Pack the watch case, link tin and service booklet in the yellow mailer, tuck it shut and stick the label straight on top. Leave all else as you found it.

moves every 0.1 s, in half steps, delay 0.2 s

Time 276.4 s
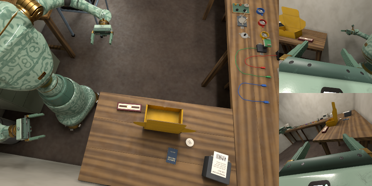C568 R362728294597506522521509403110e249728323 L433717422494508400400504506110e370699502

hold
B500501499
B501504497
B502508494
B503512490
B504515487
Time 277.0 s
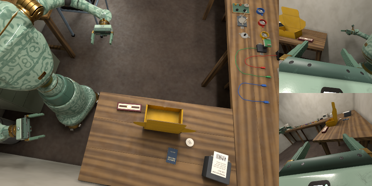C568 R362728295598506521520509403110e249728325 L434717422493508401400504507110e372699502

B505519484
B506523481
B507526477
B508530474
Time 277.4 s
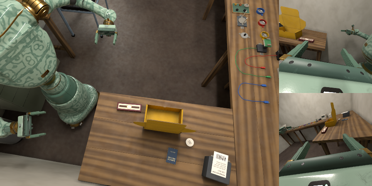C568 R363728298598506516516509402110e252728334 L442717421489508401401504512110e383699505

B509533472
B510536469
B511540467
B512543464
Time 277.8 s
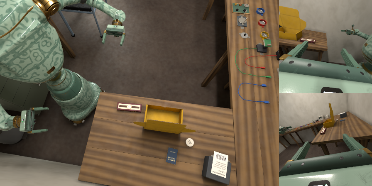C568 R366727304599506508507509401110e258728349 L455717420480508402402504520110e403699508

B513545462
B513547459
B514550457
B515553455
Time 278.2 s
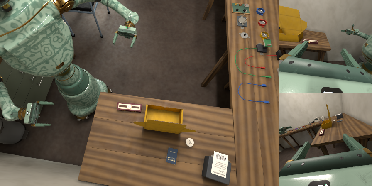C568 R371728311600506496496509401110e269728368 L472717416469508405405504531110e431699510

B516555454
B516556452
B517558450
B518559449
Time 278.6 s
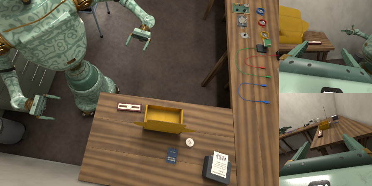C568 R378727319598506482482509402110e285728390 L493717409456507411411504544110e466699507

B518561449
B518562448
B519563446
B519563446
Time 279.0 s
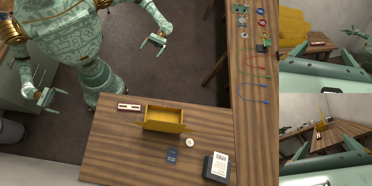C568 R387727327594506467467509406110e306728412 L515717398442508419419504558110e503699499

L500500498 B519563446
B519563446
B519563446
B518563446
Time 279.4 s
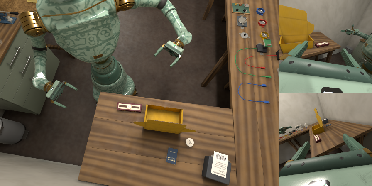C568 R397728334588506452452509413110e331728430 L535717382430507429429504571110e540699484

B518562447
B518562447
B518561448
B517559449
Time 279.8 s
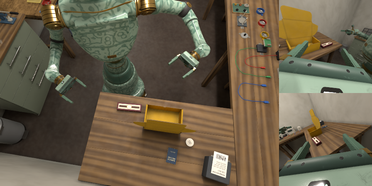C568 R408728339579506439438509422110e359728444 L552717364419507441442504581110e574699463

B517557451
B516556453
B516554454
B515552456
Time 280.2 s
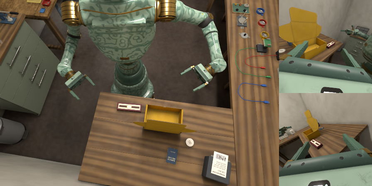C568 R418728341570506429428509431110e380728452 L564717347412507453453504588110e595699446

B514550458
B513548460
B513545462
B512542464
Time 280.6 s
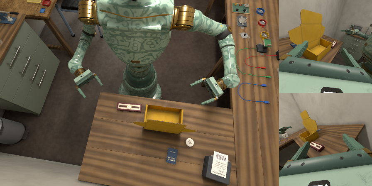C568 R429728342559506419419509442110e411728457 L575717327406507466466504594110e623699416

B511539467
B510535469
B509532472
B508529475
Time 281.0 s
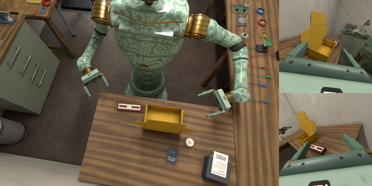C568 R436728342551507414414509450110e427728458 L579717313403507475475504597110e634699400

B507526479
B505522482
B504518485
B504515487
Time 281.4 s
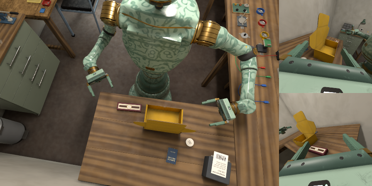C568 R442728341544507410410509457110e444728458 L583718301402507483483504598110e645699382

B503511490
B502507494
hold
hold
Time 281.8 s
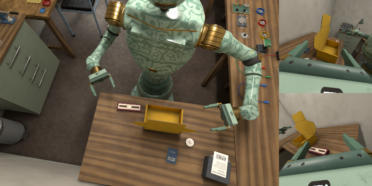C568 R444728341541507409409509459110e450728458 L583718297401507486486504599110e649699375

hold
hold
hold
R511504495505492509466 L495512489501502490462
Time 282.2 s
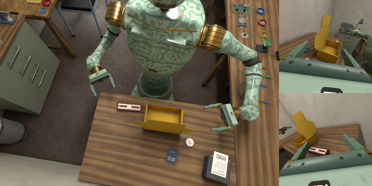C568 R444728341541506409409509459110e450728458 L583717297401508486486504599110e649699375

R519508491510484516500 L489522478503502478500
R522510487513478520500 L486528472502502470500
R524510487515476524500 L486532472503504466500
R526510489516474527500 L487530474505504464500
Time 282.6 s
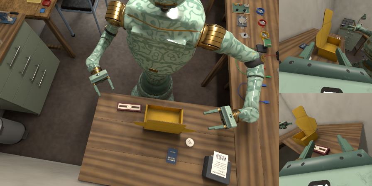C568 R448729339549516414413503451076e441727455 L581721293403521487488505599072e650695369

R524510489517474525500 L490528472505502464500
R522510489517474525500 L490528472503502464500
R522510489515474524500 L492526473503502464500
R521510491515476524500 L494524473503502464500
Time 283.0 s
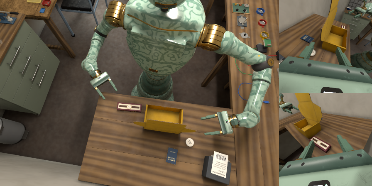C568 R453732337560536428425494434076e425722448 L578728287412546491492504600072e651685358

R523510491515476524500e452480441 L494524471503504466500
R524508489515474524500e457482433 L492522469503504466500
R522508487517474525500e462480428 L492522469503502464500
R524506489517476525500 L491522466503502464500
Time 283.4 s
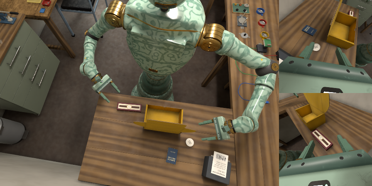C568 R458734334563555445440490420076e414717435 L577733280426567494495503600072e648682348

R524506489515476524500 L489526466503504466500
R524506487515474524500 L488534468503504466500
R526506487515474522500 L487540474503502466500
R528508488515476522500 L488538482502502474500
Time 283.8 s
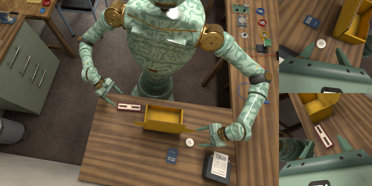C568 R463736332560572465459490410076e408713418 L575740273446584498497501600072e640688338

R530510488515476524500 L489530492500502484500
R532516486515474524500 L494516497
R530524488515476522500
R525530493512480518500 L502500502
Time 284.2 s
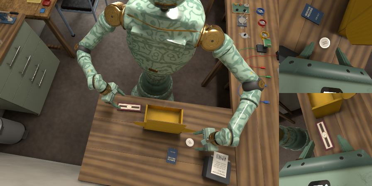C568 R469739329550585484478495403076e408709400 L573747271458591499498500600072e634691333

R519532497508486513500
R510520499 L500498502
R502506500500498502500
R500500502
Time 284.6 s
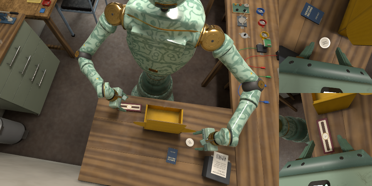C568 R473745328542591495489500401076e412707390 L573747271458591499498500600072e634691333

hold
hold
hold
R504514501
R508532501e513520506
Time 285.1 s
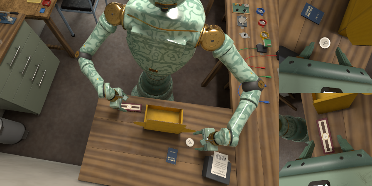C568 R473745328542591495489500401076e412707391 L573747271457591499498500600072e634691333

R510546503500498500500e517526508
R512552504
R512548502
R512540502
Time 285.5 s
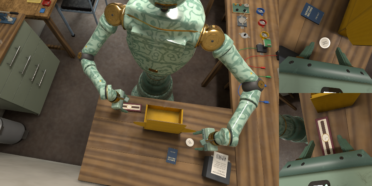C568 R475755328542591496490500400076e415712392 L573747271457591499498500600072e634691333

R510530501500500500500
R508522501
R504512501
hold
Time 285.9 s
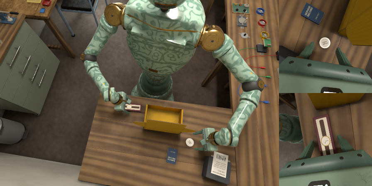C568 R478762328542591496490500400076e417715393 L573747271457591499498500600072e634691333

hold
R500498500500500500470
hold
hold
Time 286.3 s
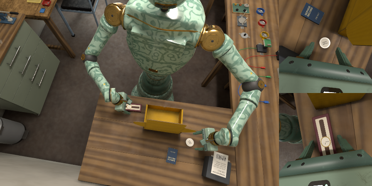C568 R478762328542591496490500400075e417715393 L573747271457591499498500600072e634691333

hold
R500496500
R500482500500500500494
R500462500
R502440500498500500500
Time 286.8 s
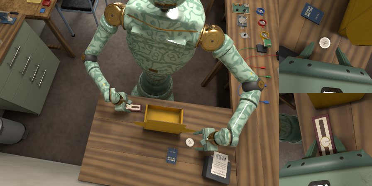C568 R478762328542591496490500400052e417714392 L573747271457591499498500600072e634691333

R506426501498502498500
R518416499496504497500e497482481
R535416493494504497500e508488471
R562434487496504497500
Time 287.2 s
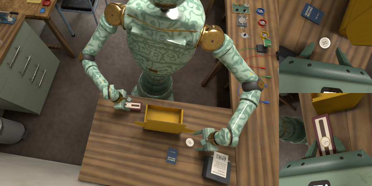C568 R479748328543590494489499401052e415710389 L573747271457591499498500600072e634691333

R584456479498504498500
R593474473498504498500
R593484469e553490437
R594488467500502498500e552476433
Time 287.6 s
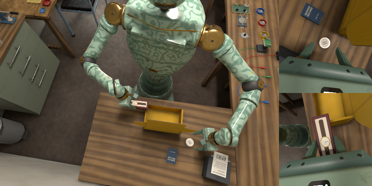C568 R493736324543590491486496401052e423709377 L573747271458591499498500600072e634691333

R592490462e562474434
R591494458500502500500e567470439
R589498458502502500500e573472444
R581504459502500500500e577482454
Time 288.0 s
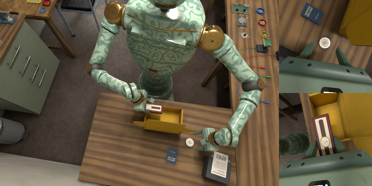C568 R513734316544590491485497401052e436703363 L573747271458591499498500600072e634691333

R570510461502500500500e575490468
R546518472502500502500
R524522485502500502500
R507514495e509498495
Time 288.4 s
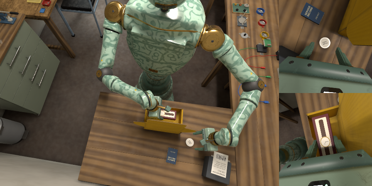C568 R530735308542590493484499401052e452700355 L573747271458591499498500600072e634691333

R500504500e498496498
hold
hold
R500518502 L496514501
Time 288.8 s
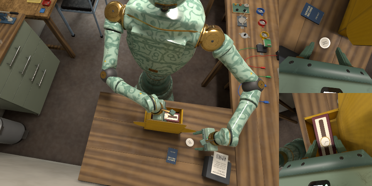C568 R531738306541591493484500401052e453699355 L573747271458591499498500600072e634691333

R500540502 L492530501
R497556504 L488542498
R497564504 L486548500
R497568504500498500500 L486546500
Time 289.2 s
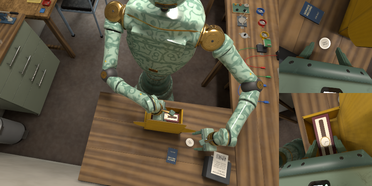C568 R532744306542591493484500401052e453703357 L572751271457590499498500600072e632694332

R497562504 L488538500
R497548504 L490528501
R500530502 L492518501
R500514502 L496510501
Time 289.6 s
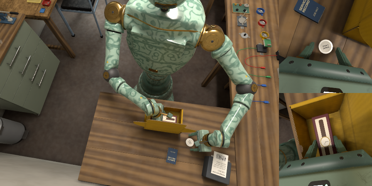C568 R531757307542591494485500401052e455707360 L569760271457590500498500600072e629698332

hold
hold
R500498500500500500512 L500500502500500500470
hold
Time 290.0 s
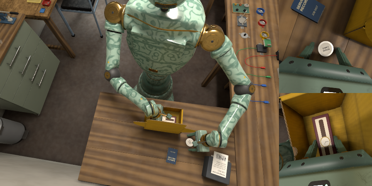C568 R531761307542591494485500401052e455709361 L568762271457590499498500600072e628699332

hold
hold
R500496502 L500498500
R500480502 L500480500500500500494
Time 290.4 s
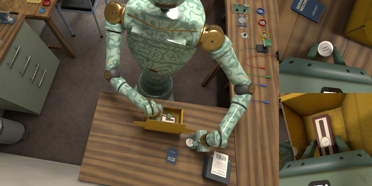C568 R531761307542591494485500401064e456709361 L568762271457590499498500600047e628699332

R500462500 L502456502
R500440500e491482489 L506436513498500500500
R500424502 L514428528
R493416505495502495500 L522442560498502502500
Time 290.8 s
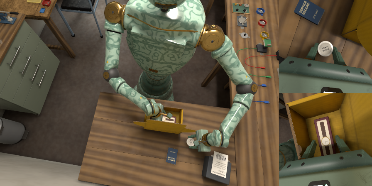C568 R531753307542591493485500401064e454706359 L569754272458591499498501600047e631695332

R483416508489504492500 L524462590498504502500
R457428516486506488500 L509472608498506502500
R432438523486506486470 L491474610500508502500
R416448525488502484500e412514550 L464470598502508502500
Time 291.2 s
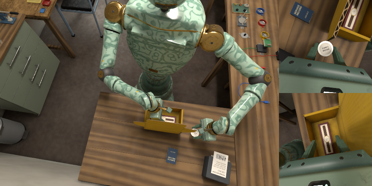C568 R527736309546588486482493402064e444703359 L573745288457590497501504600047e644683342

R413452518492500485500 L440466582502508500500
R412454510494500485500 L417466559502510500500
R413450500496498483500 L404470535502510500500
R415450490500496484500 L402482510502510498500
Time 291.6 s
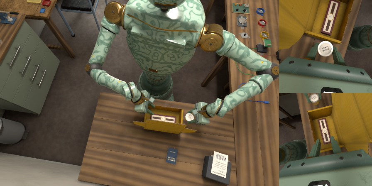C568 R508725313556580479480488403034e426704370 L560738306457590500507503600047e646682343

R418450482504494484500 L408498495504510499500
R422454477508494485500 L435514491504508501500
R431464476510494485500 L464522495502506500500
R445476486510494489500e488484502 L488516498
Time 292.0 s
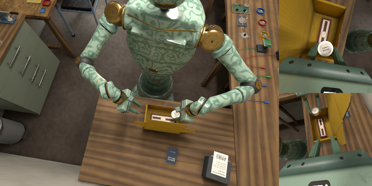C568 R490714309565574483482493402034e416698375 L542737306458591506514500599047e631696332

R462488497507494495500 L498506500
R480496501504496499500
hold
hold
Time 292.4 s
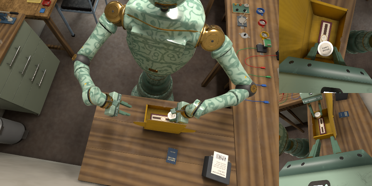C568 R482711307570571489485499401034e414696375 L540740306458591506515500599047e629697331

hold
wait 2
L504518499
L507540495
L507556493
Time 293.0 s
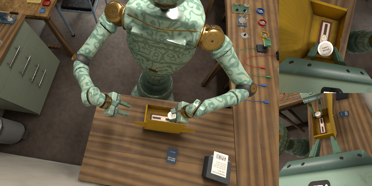C568 R481711307570571490486500401034e414695375 L540740306458591506515500599047e629697331

L507562493
L506550497
L504532501500500500513e496518512
L502516500
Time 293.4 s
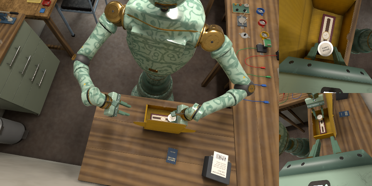C568 R481711307570571490486500401034e414695375 L542752304458591507515499599047e629701335

hold
hold
L500496502
L500478502
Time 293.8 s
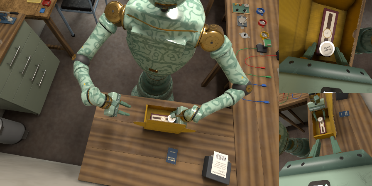C568 R481711307570571490486500401034e414695375 L542756304458591507515500599060e628703336

L500456500
L502432500496498497500
L509416505494498497500
L526410518491498495500
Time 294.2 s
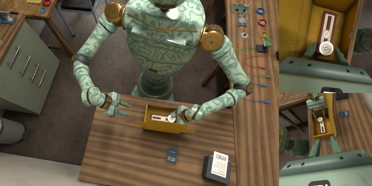C568 R481711307570571490486500401034e414696375 L542749304458591506515500599060e629699334

L543410524487496490540
L558410518487496490540
L564412505491496493540
L565418481493498493510
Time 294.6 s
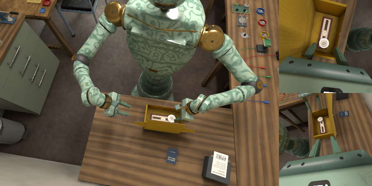C568 R481711307570571490486500401034e414696375 L549729308463593497512508599083e638687334

L561424456495500495500
R500500500 L552436431497500495500
L543450411497500495500
L528466399498502498500
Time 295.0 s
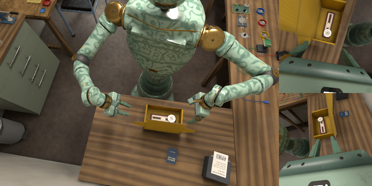C568 R481711307570571490486500401034e414696375 L561714304467594492511513599108e644676337

L515484393
L501502389500504500500
L491518392500504500500
L480536398502504500500
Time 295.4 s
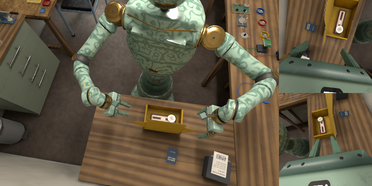C568 R481711307570571490485500401034e414696375 L568706283468594492512513598108e639675331

L471550407502504500500
L462566422502504502500
L454578437504506503500
L450590455506506503500
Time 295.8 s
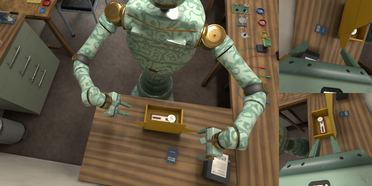C568 R481711307570571490485500401034e414695375 L563714259466594496516510598108e621680317

L448596470507506505500e426544481
L449596489507508507500
L455590502507508507500
L467572507507506505500
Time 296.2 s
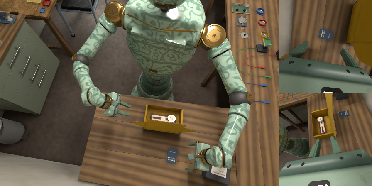C568 R481711307570571490485500401034e414695375 L553733250462593504521505598108e605688312

L479548507508506503500
L489524505
hold
hold
